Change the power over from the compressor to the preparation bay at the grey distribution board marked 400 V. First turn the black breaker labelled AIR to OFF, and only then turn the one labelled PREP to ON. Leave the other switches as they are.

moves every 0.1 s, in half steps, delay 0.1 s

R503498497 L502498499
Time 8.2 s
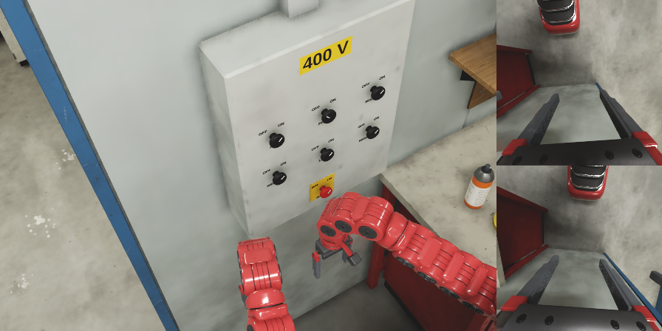C551 R530840433500600500412500453080e573776409 L483840412500600500412500453080e491778364

R498494507500502506500 L499500508504500502500
R494490521500504513500 L498504528511502507500
R485480541501506526500 L497502552519504513500
R478468558501508536500 L499498574525506521500
R473452570502510543500 L504484588530508527500
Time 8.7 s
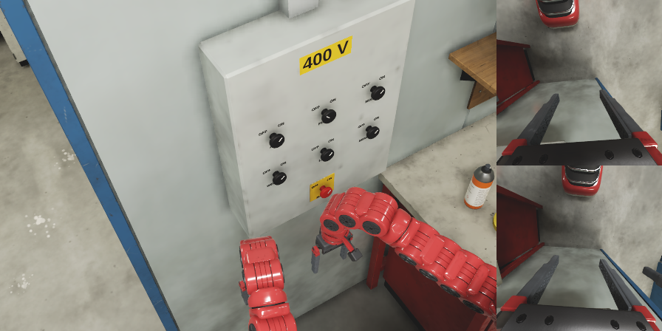C551 R528838437492600500411493455080e575777411 L482841418496600506411499454080e492778365

R471438574503512547500 L509470594533510530500
R472426573504514549500 L512454592533512530500
R474414572506514547500 L515444587533512530500
R478404570507514546500 L518432581531514531500
R484392571510514546500 L519420575530514532500
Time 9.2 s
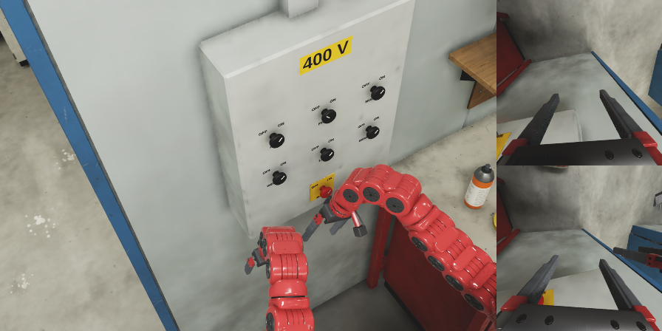C551 R522825452460592504414465462080e585778419 L484834437477593528409490459080e501777368

R491386567510514546500 L524410569528514534500
R499380564513516547500 L527402563528512534500
R509376560514516545500 L529394554527510535500
R516370557516518544500 L533384548527510535500
R524370550519518541500 L535380539524510535500
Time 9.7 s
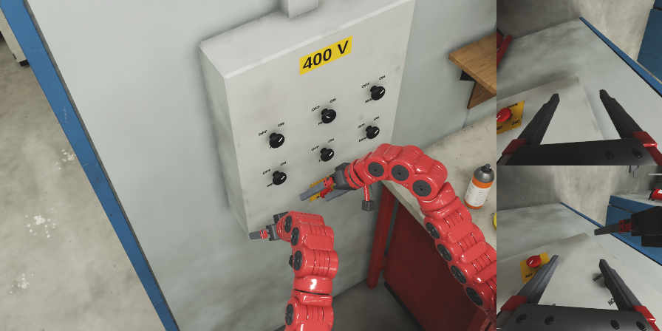C551 R521800467434573517426441467080e595776425 L489815451460578548410476464080e511776370

R532374544521520540500 L537378532524512535500
R535380536524522538500 L537376526524512535500
R539386528527524535480 L539374519524512535480
R538398520529526531500 L538380515524512535500
R536414514529530525500e499528490 L536384512524514535500e637592567
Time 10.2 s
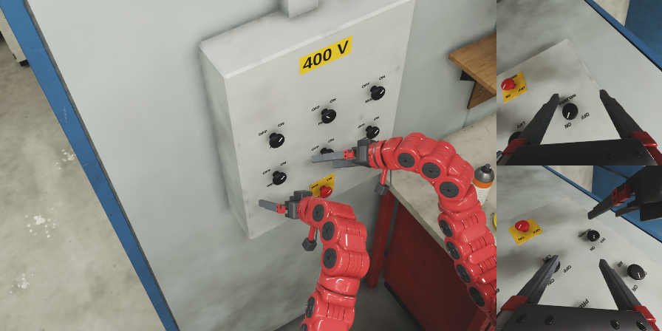C551 R528776476422549538439428467080e603778425 L497789457448557563415460466076e522774371

R530428511529532522500e458550475 L533396511522516536500e633594566
R528440508528536518500e436554473 L525416508518516537500e619582554
R523456509527538517500e423560473 L515440503515512540500e586562525
R519462510527540514500e430554473 L509432505519514539500e540536508
R517462511529540512500e441548474 L509424508521516537500e523528502
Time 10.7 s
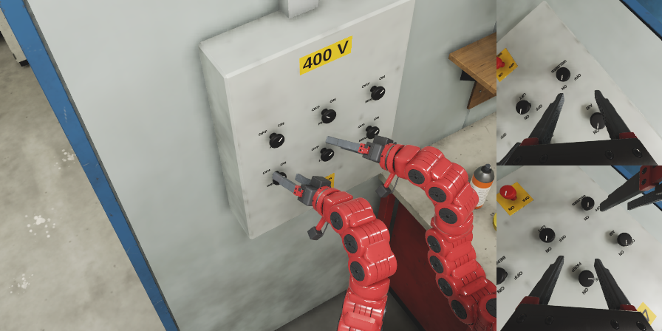C551 R535762479428527564442426466060e596787421 L503769461446534577422445470060e541786379

R524462514530540511500e457546476 L509432511522516536500e513534503
R530464520529536510500e472540479 L506438510523516533500e506534508
R534462519528532508500 L505444509523514530500
R533466517524528506500e490522485 L503454503519512526500
R529472512518522506500 L503462503517508520500
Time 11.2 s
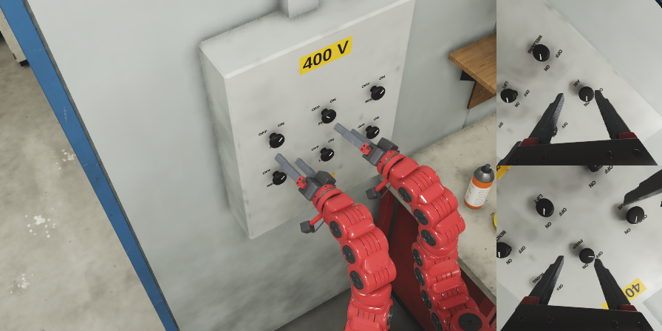C551 R541755483446508584439428467060e589796416 L505755463450509586434432469060e545791379

R521478506514516504500 L500474497512506514500
L499484496
L500494497
hold
R500496497
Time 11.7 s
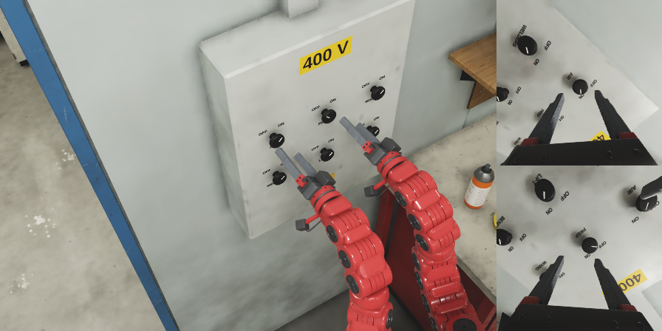C551 R544752485453500588437429467060e588798414 L505752463453500588438429467060e545794378

hold
hold
hold
R500496494 L500496494
R502494493 L499494493
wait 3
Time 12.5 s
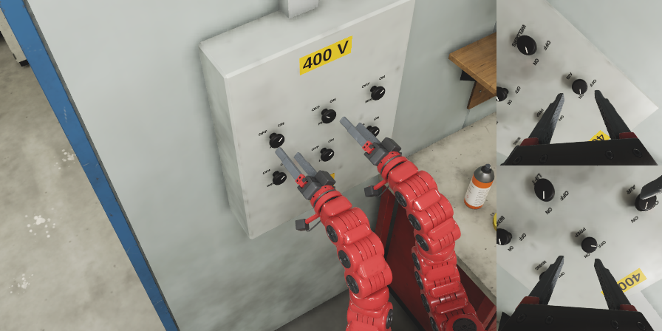C551 R544751484453500588437429467060e588798414 L505751463453500588438429467060e545794378

hold
L492498515
L479498534
L467498554
L462500561
L469498550
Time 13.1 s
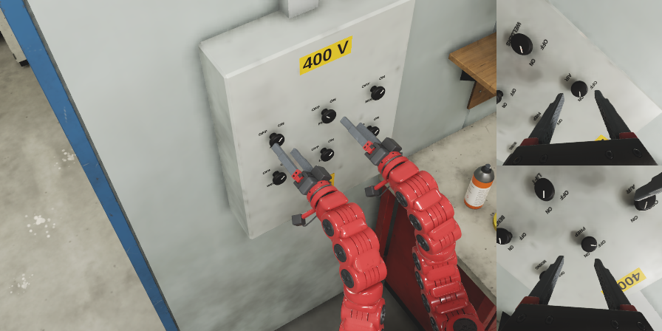C551 R545751484453500588437429467060e588798414 L502751468452500588438429466060e540793380

L477502535499500498500
hold
L497496505
hold
L502498499500500500468
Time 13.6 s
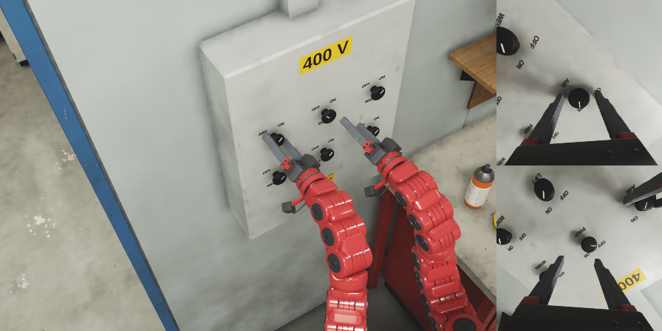C551 R544751484453500588437429467060e588798414 L497751475452500588438429466060e533790384

hold
hold
hold
hold
hold
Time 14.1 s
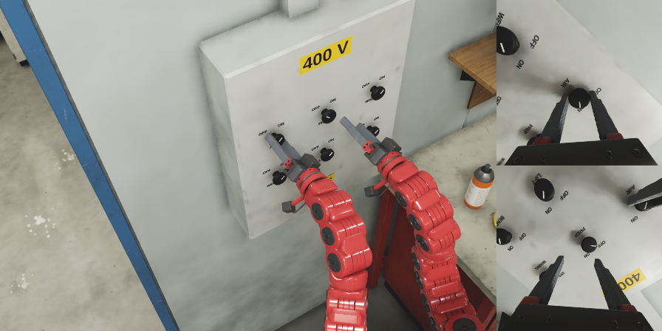C551 R544751484453500588437429467060e588798414 L497751476452501588438429466039e533789384

L502498496503502495500
L502498496515502472500
L502498496532500442500
L502498496549500409500
L502498496560500387500
L502498496568500375500
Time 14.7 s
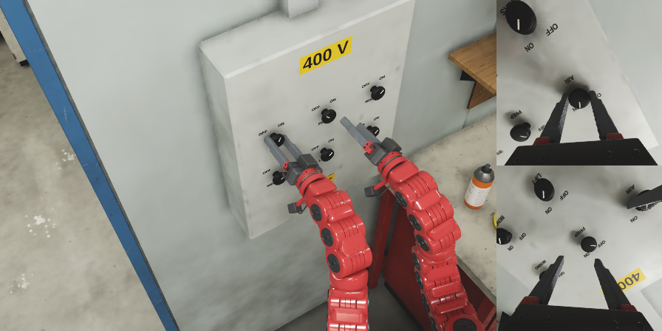C551 R544751484453500588437429467060e588798414 L497751476453500588419461457039e534790385

L502498496568498373500
L500498497565498378500
L500498497558498389500
L500498497546498415500
L502498496531498440500
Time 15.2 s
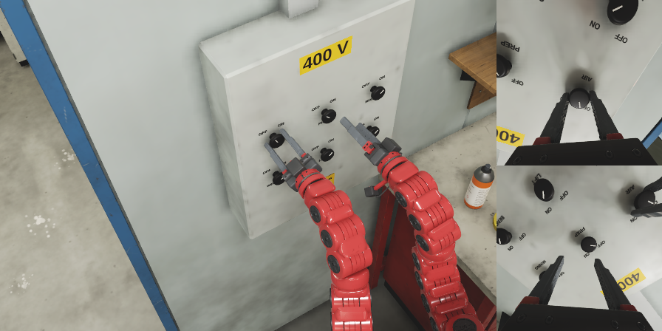C551 R544751484453500588437429467060e588798414 L497751476453500588426555461039e535792387

L502498496519498466500
L502498496509498482521
hold
hold
hold
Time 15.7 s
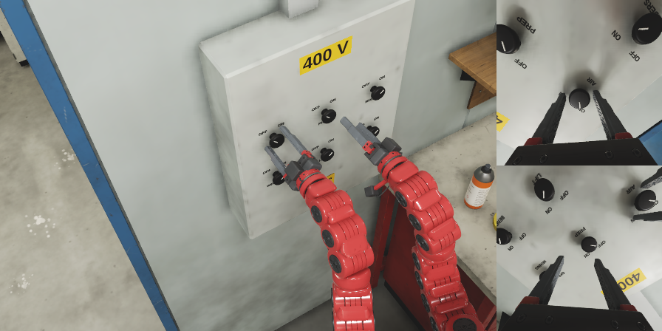C551 R545751484453500588437429467060e588798414 L498752476453500588440573468060e536793388

hold
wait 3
L497496497
hold
hold
hold
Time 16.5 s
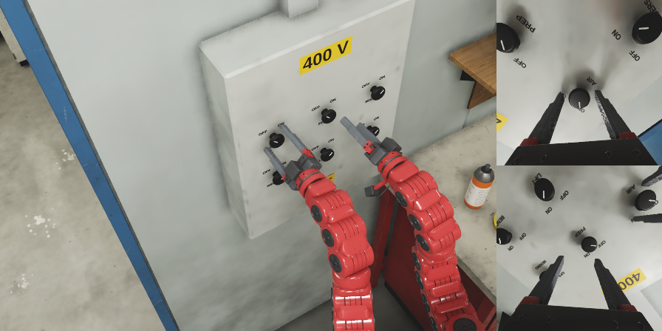C551 R545751484453500588437429467060e588798414 L497751476452500588440573467060e536792388

hold
L509498477500500500520
R499496496 L518498453
R491496492 L523496421
R478496490 L518498396
R462498495500498500500 L499496381
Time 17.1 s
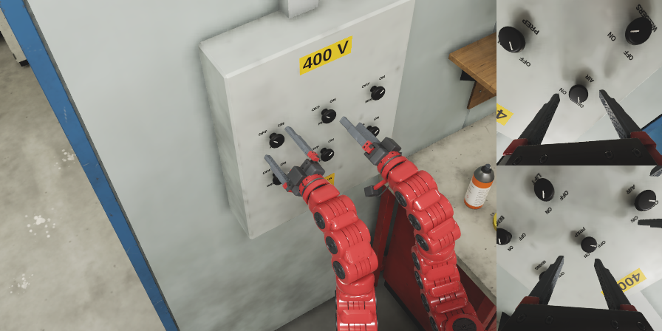C551 R544751484453500588437429467060e588798414 L499752470453500588440573468080e539795386

R449498504 L475498377
R447498521 L448498385
R450500534 L430498392
R461500538 L424498410
R471500537 L428498427
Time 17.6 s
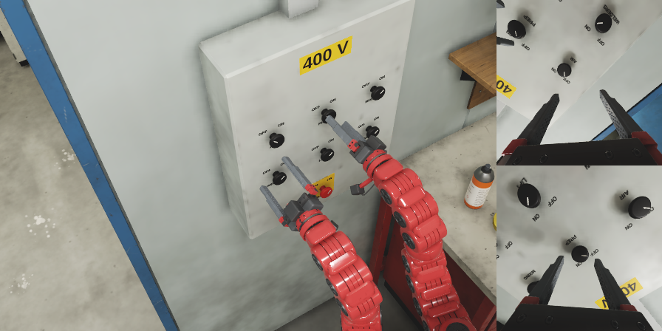C551 R535751487452500588438429466060e581796412 L494751446453499588440573468080e539798379

R482500528e480494498 L441498445e449496480
R490498522e486494496 L458498462
L477496475500500500500
R498498504
L498496494
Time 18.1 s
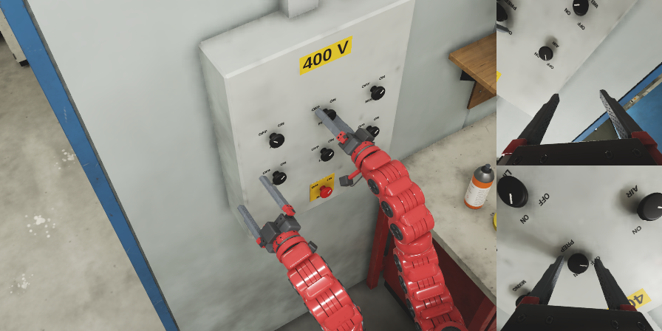C551 R530752493452500588438429466060e576794412 L482752435453500588440573468080e530798374

R500496497501500502468
L502498499
hold
hold
hold
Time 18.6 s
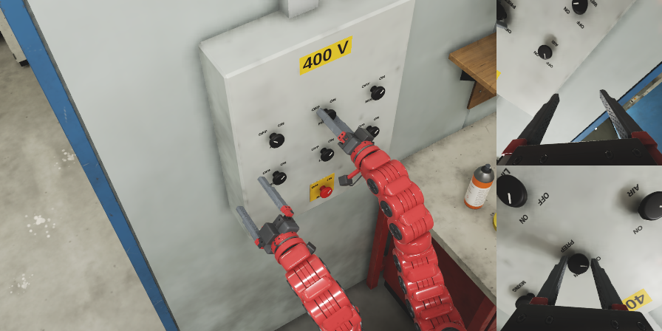C551 R530752494452500588438429467040e576794412 L482751435453500588440573468080e529798374

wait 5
R499494496 L502498496
R499492496
hold
hold
hold
R497492497485500528500e494490487
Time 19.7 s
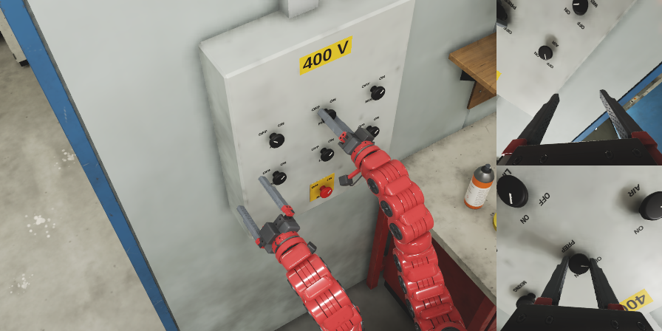C551 R530752494452500588438429467039e576794412 L482752435453500588440573468080e529798374

R497492497469500560500e490484469
R499492496451500594500 L500498497
R498492494440500613500
R499492496434502623500e488488479 L496500498
R499492496432502627500e486492486
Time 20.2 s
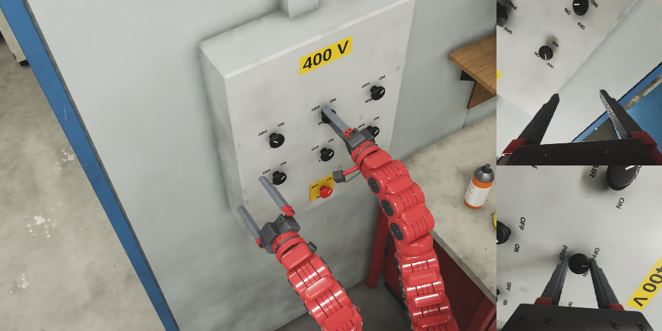C551 R530752494452500588483402490039e576792407 L482752435453500588440573468080e530798374

R499492496434502623500e489496499 L502496493
R499492496440500613500e493498504
R499492496454500585500e495498507
R499492496469500560500e491496502
R499492496483500535500
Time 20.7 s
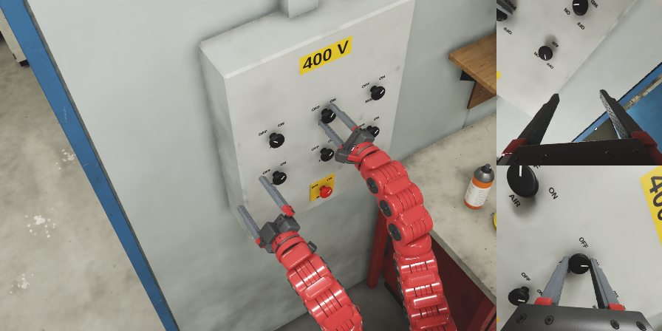C551 R530752494453500588556423530039e575791406 L482752435453500588440573467080e530798374

R499492496493498519521 L499496496
hold
R499492496
R500498497497500503500
hold
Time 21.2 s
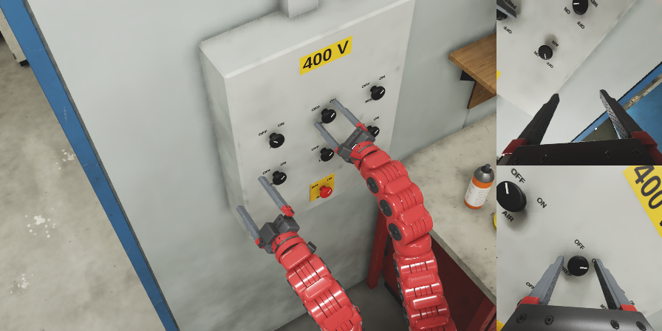C551 R530751493452499588564431534060e575791406 L482751435453500588440573468080e529798374

R500502500
hold
L502498496
hold
hold
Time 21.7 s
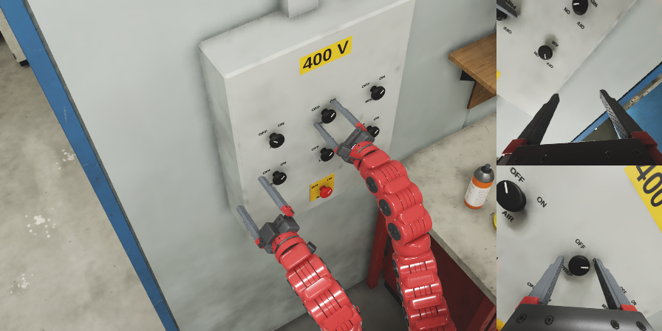C551 R530751493453500588564432535060e574791405 L482752435453500588440573468080e529798374

R503496497
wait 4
R503500497
hold
hold
hold
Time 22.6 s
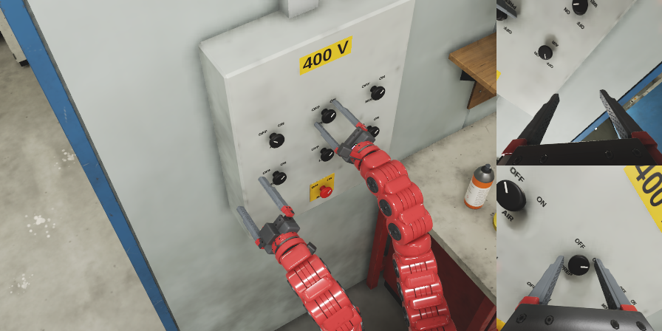C551 R530751493453500588564432535060e574791406 L482752435453500588440573468080e529798374

hold
R510498484500500500520
R519496466e530518508
R531496443e554530518
R542496428e572530518
R548498418
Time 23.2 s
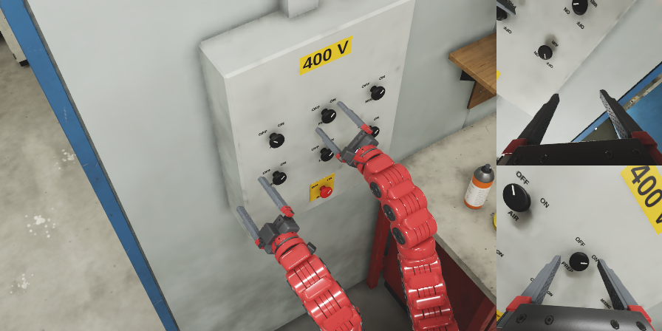C551 R532751489453500588565432534080e579793406 L482752435453500588440573468080e530798374

R549500415 L502496499
R543496420e572500505
R536500431
R529498447 L500498497
R521498459
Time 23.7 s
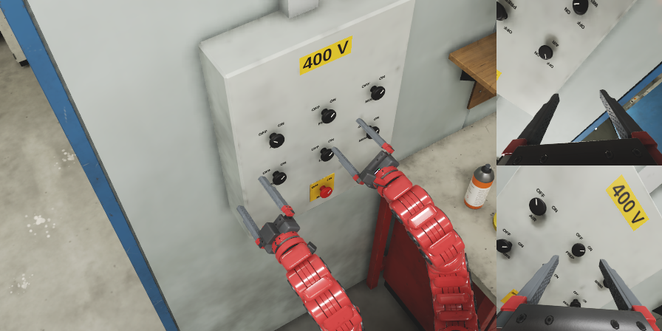C551 R541751473453500588565432534080e595795408 L482751435453500588440573468080e529798374

hold
hold
hold
hold
hold
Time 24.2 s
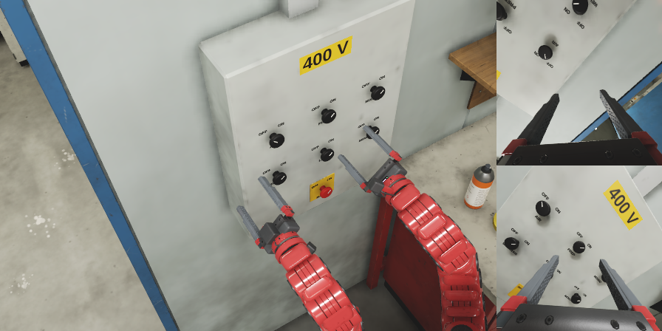C551 R544751468453500588565432535080e599794408 L482751435453500588440573468080e529798374

hold
hold
R502498496
hold
hold
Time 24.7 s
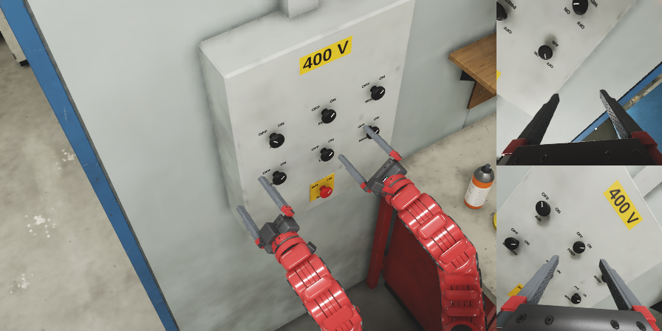C551 R544751468453500588564432535080e600794408 L482751435453500588440573468080e529798374

hold
hold
hold
hold
hold
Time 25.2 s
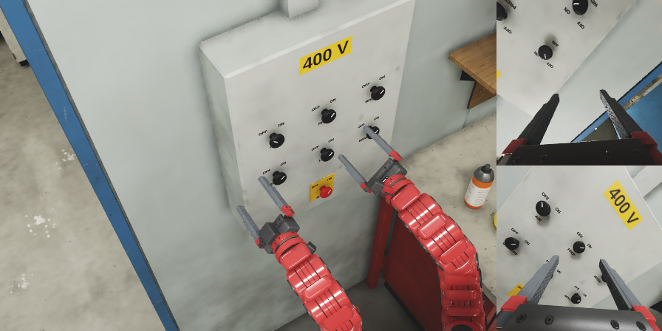C551 R544751468453500588564432535080e600794408 L482751435453500588440573468080e529798374

done
